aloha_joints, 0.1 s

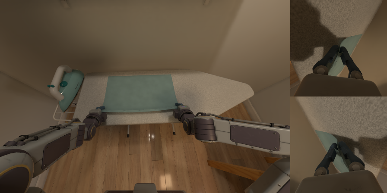R joints 134 35 45 135 53 32 -93, 419 -180 163, 73 3 -68, -68 -3 -73, 2. L joints 155 -8 -6 141 -7 32 -86, 400 233 161, 73 3 -68, 68 3 73, 2. Torso joints 554. Base. Head 0 63. Camera 223 0 667, 45 0 -89, 0 -100 0
[2.701, -0.146, -0.104, 2.455, -0.129, 0.565, -1.504, 0.02, 2.343, 0.606, 0.789, 2.349, 0.916, 0.564, -1.621, 0.02, 0.554, 0.000, 0.000, 0.000, 0.000, 1.100]

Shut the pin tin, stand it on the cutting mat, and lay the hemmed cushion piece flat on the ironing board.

[2.702, -0.146, -0.104, 2.455, -0.129, 0.564, -1.504, 0.00, 2.343, 0.606, 0.788, 2.349, 0.917, 0.565, -1.621, 0.00, 0.554, 0.000, 0.000, 0.000, 0.001, 1.100]
